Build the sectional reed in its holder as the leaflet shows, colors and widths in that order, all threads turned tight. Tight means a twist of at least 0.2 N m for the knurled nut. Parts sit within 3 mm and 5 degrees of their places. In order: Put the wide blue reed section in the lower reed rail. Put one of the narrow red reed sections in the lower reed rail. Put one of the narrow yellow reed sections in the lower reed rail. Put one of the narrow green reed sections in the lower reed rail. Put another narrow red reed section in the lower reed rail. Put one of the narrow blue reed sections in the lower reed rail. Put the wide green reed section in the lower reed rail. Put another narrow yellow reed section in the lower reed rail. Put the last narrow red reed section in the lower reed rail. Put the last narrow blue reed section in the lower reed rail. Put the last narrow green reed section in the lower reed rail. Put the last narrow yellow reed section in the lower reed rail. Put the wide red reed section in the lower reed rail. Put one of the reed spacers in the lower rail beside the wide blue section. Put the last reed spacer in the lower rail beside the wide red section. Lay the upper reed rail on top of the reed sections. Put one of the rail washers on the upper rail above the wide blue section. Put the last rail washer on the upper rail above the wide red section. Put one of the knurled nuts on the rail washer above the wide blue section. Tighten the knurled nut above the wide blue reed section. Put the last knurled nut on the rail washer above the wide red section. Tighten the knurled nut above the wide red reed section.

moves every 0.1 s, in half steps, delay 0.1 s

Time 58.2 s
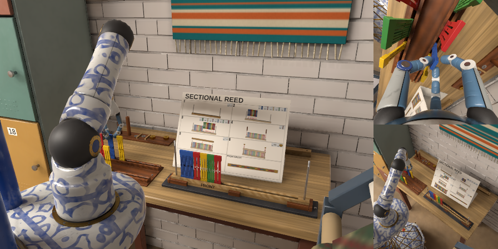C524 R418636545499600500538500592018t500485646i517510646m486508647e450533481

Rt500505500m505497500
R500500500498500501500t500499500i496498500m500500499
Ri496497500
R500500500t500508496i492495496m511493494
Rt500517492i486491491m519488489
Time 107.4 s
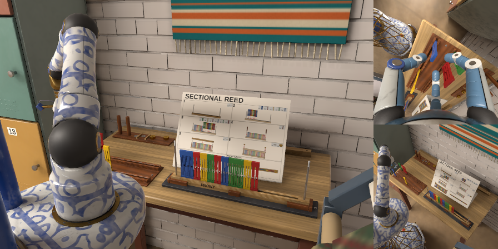C524 R381628535499600500539501592042t500471646i525515646m476514646e426527479

hold
R500504500t500505500i496498500m503498500
R499510498
R499518498t500505500i496498500m504498500
R500526500t500505500i496497500m504498500
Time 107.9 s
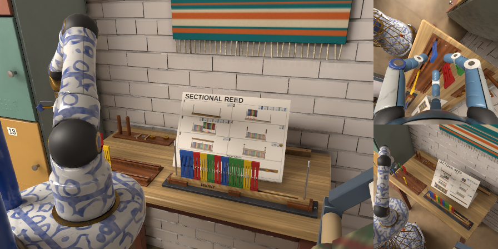C524 R381630535498600500539501592036t500474646i522513646m477513646e426528479

R500526500t500505500i496497500m504498500
R501520497t500505500m504498500
R501514497t500505500i496498500m504498500
Rt500505500i496498500m504498500
Rt500505500i496498500m504498500
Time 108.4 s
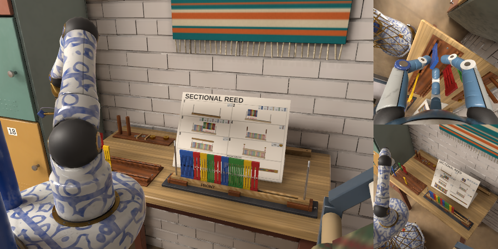C524 R381636535498600500539501592023t500482646i517510646m483510646e425530481

Rt500505500i496498500m504497500
Rt500505500i496498500m504497500
Rt500501500i496497500m504497500
Rt500504498i495497497m505497497
Rt500511494i487492492m513492492
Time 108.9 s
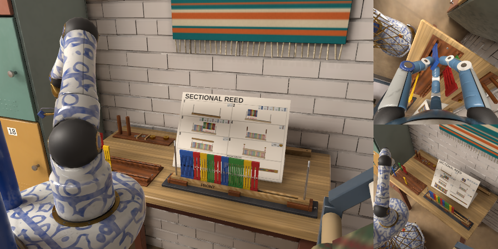C524 R382636535498600500539501592013t500487647i513508647m487508647e425530481

Rt500519489i480488485m520488485
Rt500519488i482487486m518487486
Rt500520489i486487489m514487489
Ri487486490m513487490
Rt500518490m513486490
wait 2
R500486500t500519489i488485489m512486489e508496499
